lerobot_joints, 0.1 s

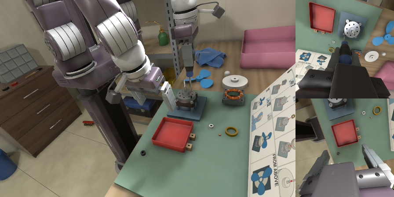R joints 18 8 39 104 26 36 -124, 379 -233 214, 3 26 -97, 99 -11 1, 94. L joints -32 23 29 76 0 52 -145, 435 -48 258, 0 0 -100, -4 100 0, 30. Torso joints 803. Base. Camera 584 -545 497, -49 66 -57, 87 43 -24
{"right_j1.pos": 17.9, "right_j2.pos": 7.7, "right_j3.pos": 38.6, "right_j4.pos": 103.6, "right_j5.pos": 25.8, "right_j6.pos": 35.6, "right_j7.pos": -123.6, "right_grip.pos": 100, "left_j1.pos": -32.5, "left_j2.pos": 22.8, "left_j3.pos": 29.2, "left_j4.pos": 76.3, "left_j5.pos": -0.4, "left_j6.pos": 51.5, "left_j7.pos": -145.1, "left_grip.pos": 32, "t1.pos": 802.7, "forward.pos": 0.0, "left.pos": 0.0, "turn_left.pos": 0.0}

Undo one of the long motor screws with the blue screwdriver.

{"right_j1.pos": 17.9, "right_j2.pos": 7.7, "right_j3.pos": 38.6, "right_j4.pos": 103.6, "right_j5.pos": 25.8, "right_j6.pos": 35.6, "right_j7.pos": -123.6, "right_grip.pos": 100, "left_j1.pos": -32.7, "left_j2.pos": 23.3, "left_j3.pos": 28.8, "left_j4.pos": 75.8, "left_j5.pos": -0.3, "left_j6.pos": 51.9, "left_j7.pos": -163.0, "left_grip.pos": 0, "t1.pos": 802.7, "forward.pos": 0.0, "left.pos": 0.2, "turn_left.pos": 0.0}
